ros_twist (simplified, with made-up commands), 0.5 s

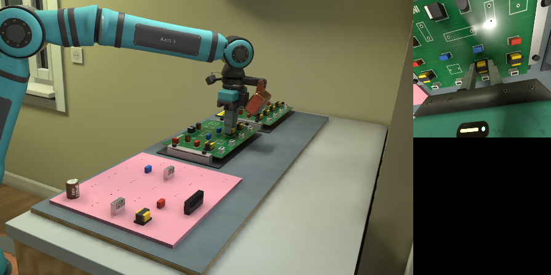R 709 383 58, 0 0 -100, 14 99 0, 27. Camera 975 -674 409, -29 90 -33, 95 32 5

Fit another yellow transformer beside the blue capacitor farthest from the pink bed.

twist: {linear: {x: 0.001, y: 0.000, z: -0.005}, angular: {x: 0.00, y: 0.00, z: 0.00}}
gripper: {position: 0.038}
